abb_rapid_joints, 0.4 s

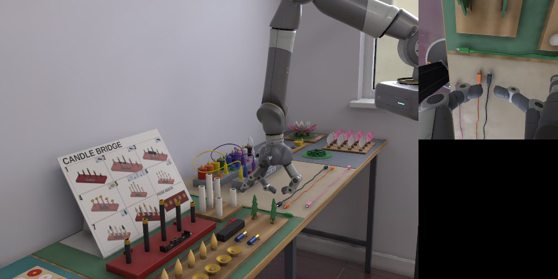R joints 20 55 -4 117 16 15 -7, 440 -158 49, -7 5 -100, 79 -61 -9, 19, tips 0 -22 158, 30 124 157, 0 20 160, -30 125 157. Torso joints 916. Base. Camera 798 1182 570, -9 -97 -23, -99 10 -4
MoveAbsJ [19.6,55.5,-4.0,116.8,15.6,15.4,-7.1], vmax, fine, tool0;
g_MoveTo 19.4;
Set_thumb [0.0,-22.4,157.5];
Set_index [30.3,124.4,157.1];
Set_middle [0.0,20.4,160.2];
Set_ring [-30.3,124.9,156.6];
Set_torso [915.6];
Set_base [0.0,0.0,0.0];

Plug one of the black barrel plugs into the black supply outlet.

MoveAbsJ [20.5,58.5,-2.9,115.5,16.3,12.8,-7.0], vmax, fine, tool0;
g_MoveTo 19.3;
Set_thumb [0.0,-22.2,157.6];
Set_index [30.3,124.6,156.9];
Set_middle [0.0,20.3,160.2];
Set_ring [-30.3,125.8,156.6];
